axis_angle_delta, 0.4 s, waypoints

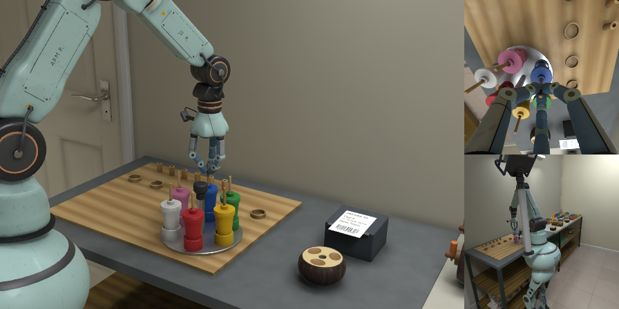R 445 -151 163, -1 2 -100, 77 -64 -2, 2, tips 0 -11 147, 7 4 147, -8 4 147. Base. Camera -617 -914 683, 79 51 -35, 55 -84 1

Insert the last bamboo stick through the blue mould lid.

position: 0.0 0.0 -1.2; rotation: -0.31 -0.95 -0.03 0.1; gripper: 0.0; thumb: 0.0 0.0 0.0; index: 0.0 0.0 0.0; middle: 0.0 0.0 0.0
